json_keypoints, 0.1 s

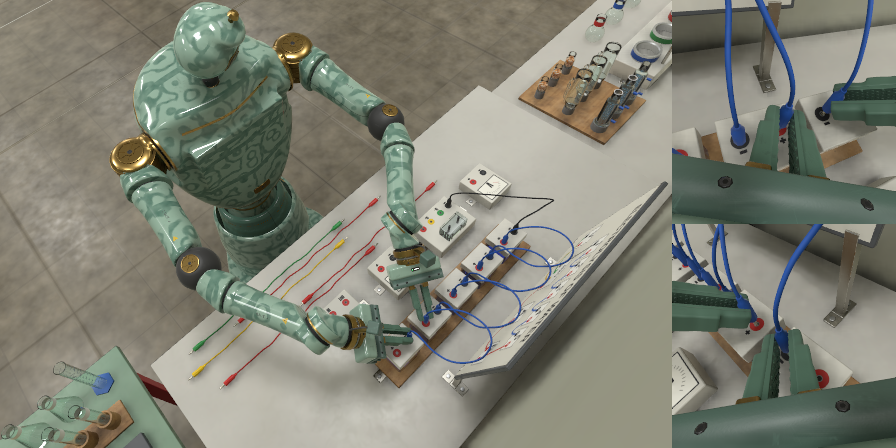R 792 -58 902, 50 66 -56, 80 -60 0, 10. L 788 9 901, 71 -40 -58, -49 -87 0, 10. Base. Camera 968 -283 1854, -44 28 -85, 68 73 -11
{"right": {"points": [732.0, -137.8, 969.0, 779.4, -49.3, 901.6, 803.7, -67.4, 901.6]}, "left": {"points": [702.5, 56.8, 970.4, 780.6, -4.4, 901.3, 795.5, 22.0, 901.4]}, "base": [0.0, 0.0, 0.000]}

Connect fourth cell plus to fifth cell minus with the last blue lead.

{"right": {"points": [732.4, -136.8, 959.2, 783.8, -51.3, 891.7, 800.1, -63.5, 891.8]}, "left": {"points": [701.9, 57.4, 960.6, 782.5, 0.6, 891.5, 792.5, 18.3, 891.5]}, "base": [0.0, -0.1, 0.000]}
